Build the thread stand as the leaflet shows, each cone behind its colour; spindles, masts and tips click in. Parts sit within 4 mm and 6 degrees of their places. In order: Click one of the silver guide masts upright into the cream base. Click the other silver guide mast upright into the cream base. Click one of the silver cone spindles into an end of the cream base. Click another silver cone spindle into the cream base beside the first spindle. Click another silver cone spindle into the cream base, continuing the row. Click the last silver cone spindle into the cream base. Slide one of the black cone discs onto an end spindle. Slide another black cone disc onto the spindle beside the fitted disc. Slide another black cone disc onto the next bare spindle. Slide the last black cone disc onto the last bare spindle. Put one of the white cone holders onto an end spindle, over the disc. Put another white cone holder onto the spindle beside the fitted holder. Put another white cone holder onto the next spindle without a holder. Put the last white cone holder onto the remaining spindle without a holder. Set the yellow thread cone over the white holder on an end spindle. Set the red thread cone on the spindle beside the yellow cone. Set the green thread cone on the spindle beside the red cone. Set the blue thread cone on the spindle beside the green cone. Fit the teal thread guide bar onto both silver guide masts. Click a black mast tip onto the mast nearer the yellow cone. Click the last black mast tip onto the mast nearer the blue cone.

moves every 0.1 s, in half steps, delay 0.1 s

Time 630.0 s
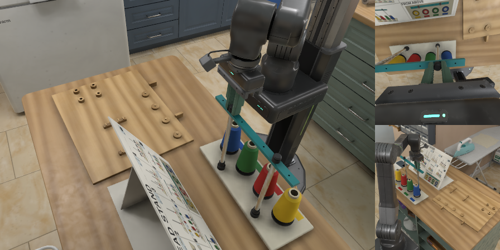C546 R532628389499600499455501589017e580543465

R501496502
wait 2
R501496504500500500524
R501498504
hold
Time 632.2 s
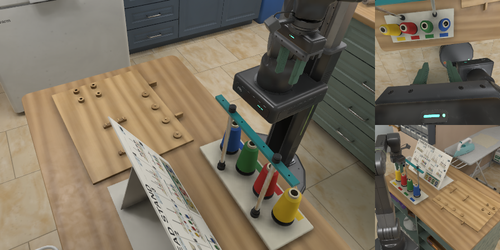C546 R565614407499600499455500589041e594536493

hold
hold
hold
R498500501
hold
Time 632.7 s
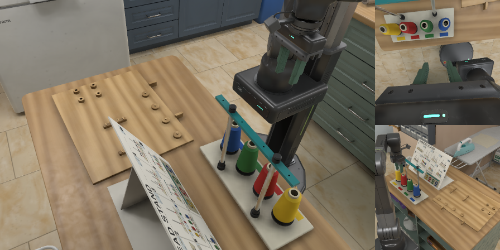C546 R565615407499600499455500589041e593536493

hold
hold
hold
hold
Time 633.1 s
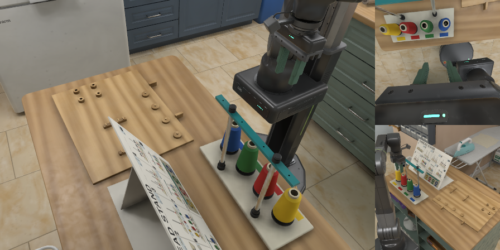C546 R565615407499600499455500589041e593536493

hold
hold
hold
hold
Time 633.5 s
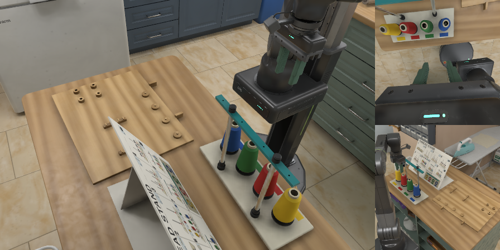C546 R565615407499600499455500589041e593536493

done
